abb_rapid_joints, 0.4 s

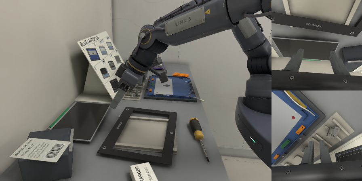R joints -25 45 -31 78 -14 55 54, 581 -236 76, 12 -22 -97, 72 69 -7, 12. L joints -9 43 13 80 -51 43 43, 643 88 118, 50 -3 -87, 5 100 -1, 60. Torso joints 435. Base. Camera 528 688 396, 8 -92 -37, -100 -9 1
T_ROB_R: MoveAbsJ [-24.6,45.4,-31.3,78.4,-14.0,55.3,54.3], vmax, fine, tool0;
T_ROB_R: g_MoveTo 12.1;
T_ROB_L: MoveAbsJ [-9.1,42.8,12.7,80.3,-51.2,42.9,42.6], vmax, fine, tool0;
T_ROB_L: g_MoveTo 59.7;
Set_torso [435.1];
Set_base [0.0,0.0,0.0];

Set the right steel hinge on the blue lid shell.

T_ROB_R: MoveAbsJ [-32.6,51.9,-37.4,76.3,-12.9,54.0,76.2], vmax, fine, tool0;
T_ROB_L: MoveAbsJ [-9.1,42.7,12.7,80.3,-51.2,42.9,42.6], vmax, fine, tool0;
